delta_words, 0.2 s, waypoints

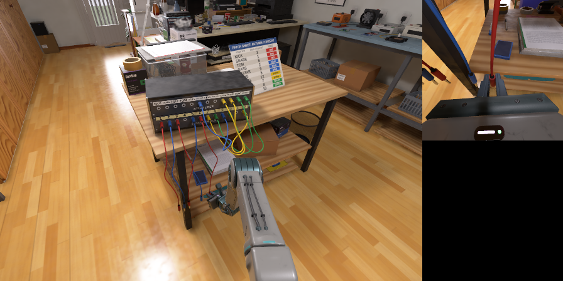R -7 964 711, -47 54 70, 81 -5 59, 12. Base. Head -11 39. Camera 1315, 0 63 78, 100 0 0

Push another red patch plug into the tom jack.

R right 47 up 27 near 22 tipaway 3 ccw 8 tipright 9 close 12 B500500500
